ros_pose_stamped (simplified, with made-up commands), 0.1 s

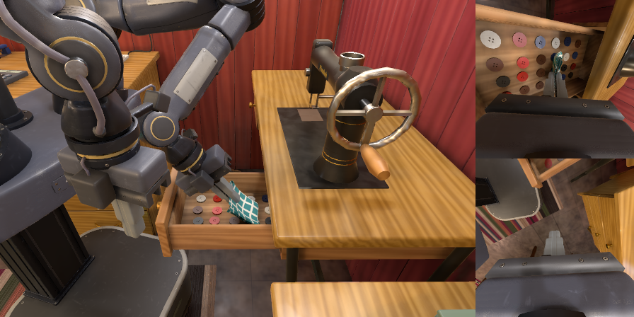R 358 -157 841, 0 0 -100, 100 -8 0, 0. L 428 69 704, 59 17 -79, 76 22 61, 2. Camera 559 -362 1130, -22 78 -58, 96 27 0
right_pose: {position: {x: 0.3584, y: -0.1570, z: 0.8408}, orientation: {x: -0.733, y: -0.680, z: 0.000, w: 0.002}}
right_gripper: {position: 0.0000}
left_pose: {position: {x: 0.4278, y: 0.0686, z: 0.7035}, orientation: {x: 0.570, y: 0.755, z: 0.259, w: 0.195}}
left_gripper: {position: 0.0023}

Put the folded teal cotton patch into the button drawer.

right_pose: {position: {x: 0.3583, y: -0.1567, z: 0.8409}, orientation: {x: -0.733, y: -0.680, z: 0.000, w: 0.002}}
left_pose: {position: {x: 0.4197, y: 0.0674, z: 0.6890}, orientation: {x: 0.581, y: 0.768, z: 0.215, w: 0.161}}
left_gripper: {position: 0.0005}
